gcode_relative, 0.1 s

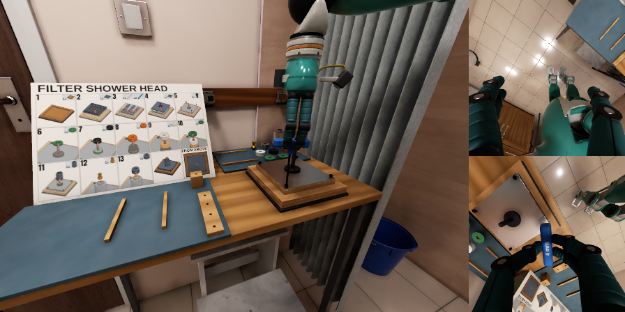R 281 -409 151, 1 2 -100, -47 88 1, 10, tips 0 -14 145, 12 13 146, -12 14 146. L 342 184 389, 0 0 -100, 0 -100 0, 126, tips 0 75 145, 12 -74 147, -12 -74 147. Base. Head -52 22. Camera 165 -73 251, 58 -73 -37, -78 -62 0

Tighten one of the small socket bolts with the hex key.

T1 G91 G1 X0.3 Y-0.8 Z0.0 A0.5 B0.4 C-12.0 S0.0
